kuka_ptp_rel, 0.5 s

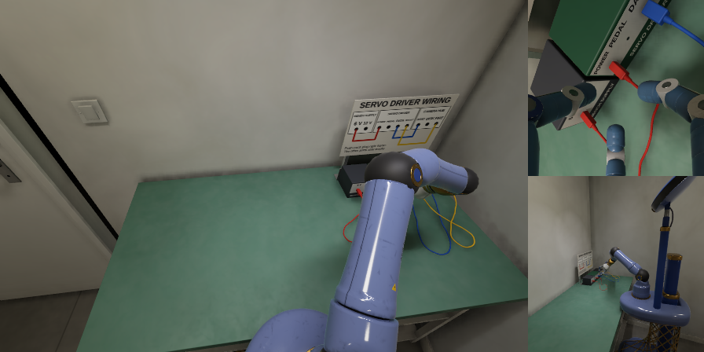R joints 23 57 -47 80 91 62 79, 573 -427 125, 66 1 -75, -75 0 -66, 43, tips 0 -28 146, 26 15 146, -27 15 146. Torso joints 521. Base. Camera 22 141 752, 73 -9 -68, -12 -99 0

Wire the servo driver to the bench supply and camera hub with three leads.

PTP_REL {A1 -1.65, A2 -4.41, A3 -4.97, A4 0.85, A5 -10.43, A6 4.33, A7 5.73}
GRIP(73.9)
SET_thumb({thumb_x 0.0, thumb_y -9.0, thumb_z -0.6})
SET_index({index_x 4.9, index_y 3.0, index_z 0.5})
SET_middle({middle_x -4.7, middle_y 2.3, middle_z 0.2})
